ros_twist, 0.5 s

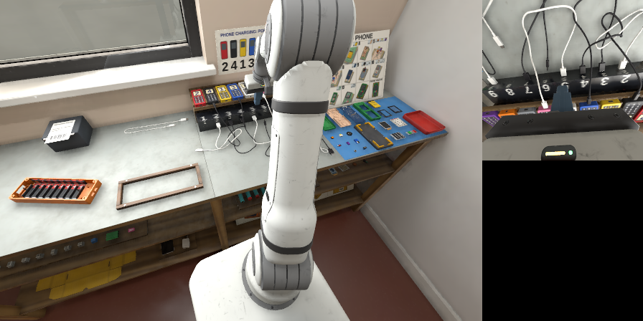R 601 -208 119, 27 -4 -96, 14 99 -1, 0. Base. Camera -6 120 572, 59 -25 -77, -39 -92 0

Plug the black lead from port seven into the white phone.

twist: {linear: {x: -0.030, y: -0.039, z: -0.096}, angular: {x: -0.03, y: -0.14, z: -0.42}}
gripper: {position: 0.017}
cmd_vel: {linear: {x: 0.000, y: 0.000}, angular: {z: 0.000}}
